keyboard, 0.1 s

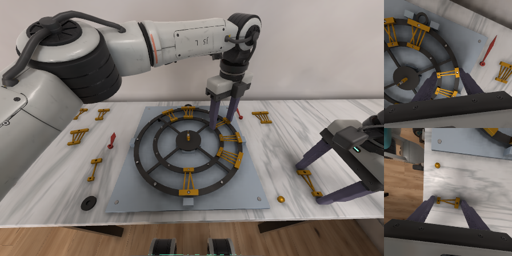R 321 343 136, 0 100 0, 1 0 100, 82. L 105 313 338, 0 100 0, 86 0 52, 67. Base. Head 0 46. Camera 358, 0 72 70, 100 0 0

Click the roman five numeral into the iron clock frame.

R> x25 L> f7 x10
